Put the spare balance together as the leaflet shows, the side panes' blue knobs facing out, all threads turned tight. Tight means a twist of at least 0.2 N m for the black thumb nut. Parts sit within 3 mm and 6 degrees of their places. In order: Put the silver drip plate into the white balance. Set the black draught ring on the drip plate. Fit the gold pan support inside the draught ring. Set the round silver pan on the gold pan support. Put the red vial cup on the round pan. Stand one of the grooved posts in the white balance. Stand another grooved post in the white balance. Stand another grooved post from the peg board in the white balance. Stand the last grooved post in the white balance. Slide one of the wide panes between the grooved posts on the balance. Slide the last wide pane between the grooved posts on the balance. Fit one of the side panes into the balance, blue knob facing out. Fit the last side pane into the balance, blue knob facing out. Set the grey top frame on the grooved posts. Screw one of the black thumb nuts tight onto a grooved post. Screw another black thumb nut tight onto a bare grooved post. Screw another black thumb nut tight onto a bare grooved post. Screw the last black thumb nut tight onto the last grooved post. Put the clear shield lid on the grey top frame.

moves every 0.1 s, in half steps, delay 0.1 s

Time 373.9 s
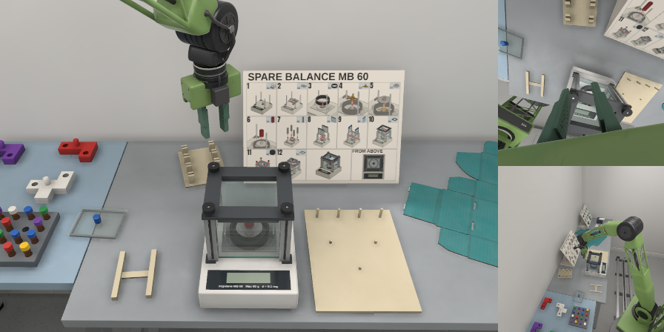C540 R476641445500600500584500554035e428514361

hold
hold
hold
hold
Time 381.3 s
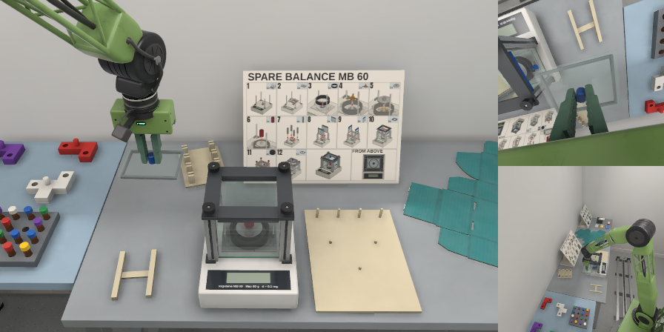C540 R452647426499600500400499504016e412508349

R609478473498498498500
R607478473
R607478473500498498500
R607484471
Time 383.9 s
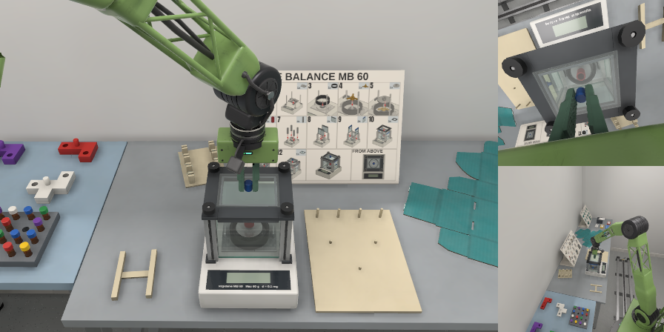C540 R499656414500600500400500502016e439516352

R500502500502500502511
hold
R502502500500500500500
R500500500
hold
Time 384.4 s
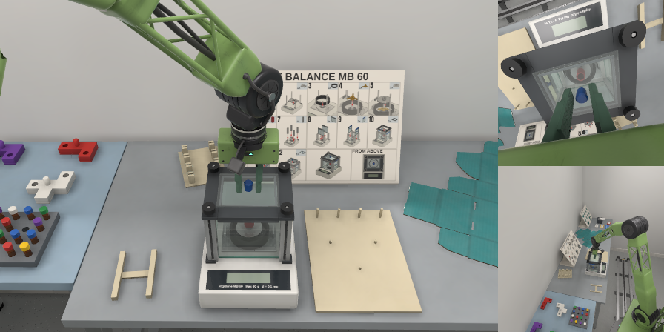C540 R499656414499600501400499502027e439516352

hold
R500486500
R500468500500500500540
R498440498500500500540
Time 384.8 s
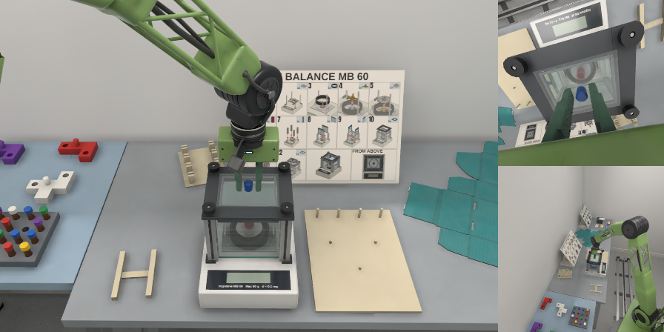C540 R499653414499600501400499502030e438515351

R494418497500500500540
R483402490500500500540
R476398484500500500540
R472402482500500500534
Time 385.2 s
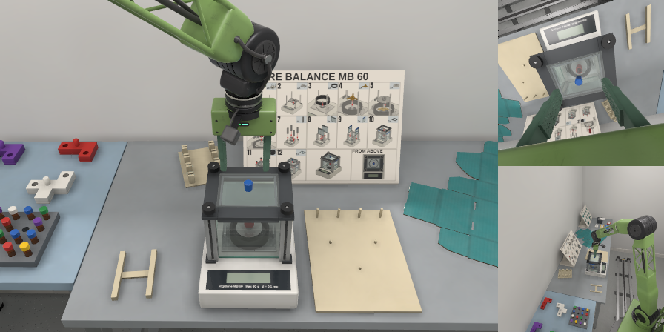C540 R496634412499600501400499502084e428509341

R474412484
R481436489
R489460492
R494484497
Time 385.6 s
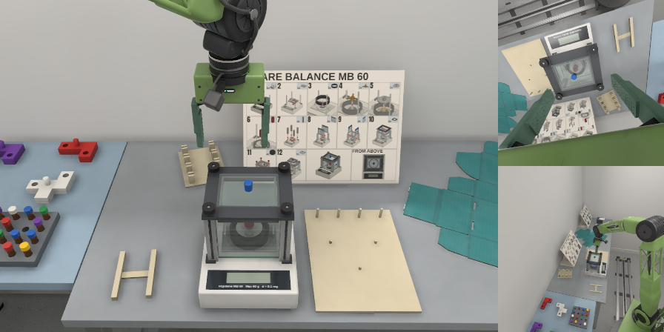C540 R492620409499600501400499502104e421505335

hold
hold
hold
hold
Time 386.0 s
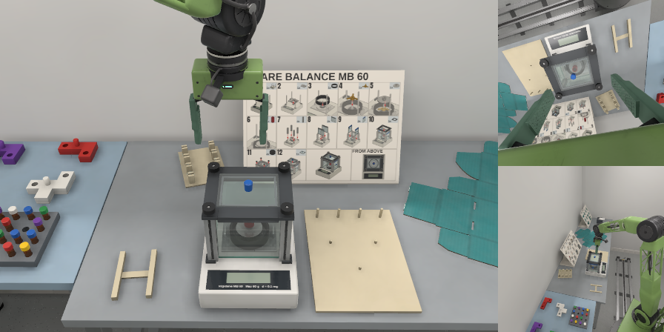C540 R492619409499600501400499502104e420505334

hold
hold
hold
hold
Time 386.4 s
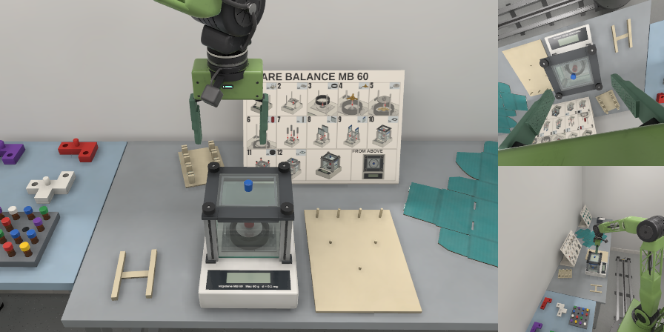C540 R492619409499600501400499502104e420505334

hold
hold
hold
hold
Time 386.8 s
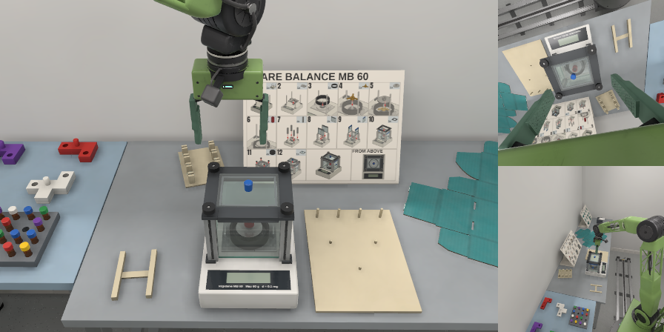C540 R492619409499600501400499502104e420505334

done
